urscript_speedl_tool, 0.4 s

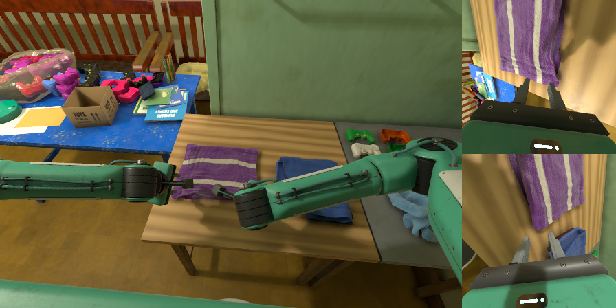R 72 581 322, 13 84 53, 19 -55 81, 39. L -178 581 384, 12 83 54, -19 56 -81, 39. Base. Head 5 49. Camera 1438, 0 75 66, 100 0 0

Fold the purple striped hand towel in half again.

speedl(in_tool([0.030, 0.004, -0.032, 0.26, -0.22, 0.39]), a=5) # right
rq_move(165) # right
speedl(in_tool([0.012, -0.094, 0.028, -0.26, 0.24, 0.40]), a=5) # left
rq_move(165) # left
set_base([0.000, 0.000, 0.000])
set_head([0.00, 0.00])
